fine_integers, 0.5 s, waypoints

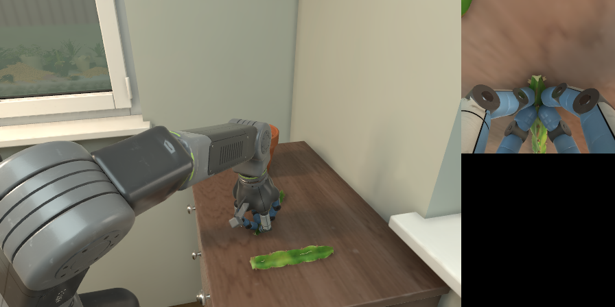R 440 188 20, 17 21 -96, -12 98 19, 9, tips 0 -15 146, 14 1 147, 1 10 146, -11 -1 147. Camera 266 -391 500, 16 88 -44, 98 -20 -2
44025,18845,1994,-1453,29378,2963,859,0,-1455,14607,1419,130,14725,111,1005,14600,-1100,-108,14659

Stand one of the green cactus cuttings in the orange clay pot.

44047,18881,4506,-2676,28948,3152,0,0,-709,14214,8,29,13984,-35,-68,13996,93,25,14027
